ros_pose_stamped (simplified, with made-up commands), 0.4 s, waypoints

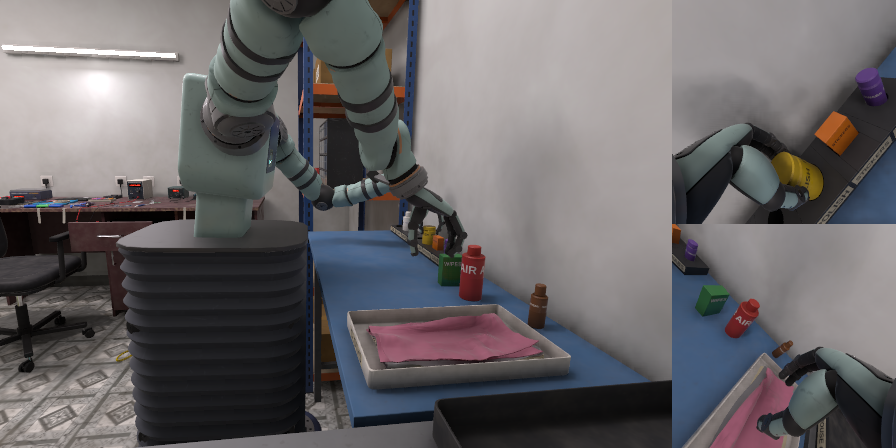R 402 -289 151, 0 0 -100, 100 1 0, 49, tips 12 9 104, 18 70 105, 4 70 105. L 589 239 70, 0 1 -100, -100 4 0, 35, tips 13 -13 104, 18 -61 105, 4 -61 105. Base. Camera 187 -861 308, 8 98 -19, 100 -8 1
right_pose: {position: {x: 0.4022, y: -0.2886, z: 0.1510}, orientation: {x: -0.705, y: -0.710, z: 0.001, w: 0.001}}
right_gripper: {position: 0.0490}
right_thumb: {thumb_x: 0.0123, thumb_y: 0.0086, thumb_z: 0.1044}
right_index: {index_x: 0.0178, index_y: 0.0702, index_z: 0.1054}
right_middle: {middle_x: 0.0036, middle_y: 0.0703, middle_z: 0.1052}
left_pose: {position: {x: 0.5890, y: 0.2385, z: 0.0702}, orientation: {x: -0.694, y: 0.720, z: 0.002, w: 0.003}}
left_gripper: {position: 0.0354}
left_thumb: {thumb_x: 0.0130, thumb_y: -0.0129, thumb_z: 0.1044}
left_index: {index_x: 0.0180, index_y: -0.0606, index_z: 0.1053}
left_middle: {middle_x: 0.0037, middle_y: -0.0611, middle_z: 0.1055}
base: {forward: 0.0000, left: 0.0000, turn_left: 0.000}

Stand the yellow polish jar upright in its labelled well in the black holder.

right_pose: {position: {x: 0.4020, y: -0.2882, z: 0.1512}, orientation: {x: -0.708, y: -0.707, z: 0.001, w: 0.001}}
right_gripper: {position: 0.0483}
right_thumb: {thumb_x: 0.0124, thumb_y: 0.0091, thumb_z: 0.1044}
right_index: {index_x: 0.0177, index_y: 0.0704, index_z: 0.1054}
right_middle: {middle_x: 0.0036, middle_y: 0.0705, middle_z: 0.1052}
left_pose: {position: {x: 0.5890, y: 0.2382, z: 0.0672}, orientation: {x: -0.694, y: 0.720, z: 0.001, w: 0.003}}
left_gripper: {position: 0.0217}
left_thumb: {thumb_x: 0.0135, thumb_y: -0.0269, thumb_z: 0.1017}
left_index: {index_x: 0.0175, index_y: -0.0515, index_z: 0.1034}
left_middle: {middle_x: 0.0031, middle_y: -0.0549, middle_z: 0.1041}
base: {forward: -0.0003, left: 0.0001, turn_left: 0.001}
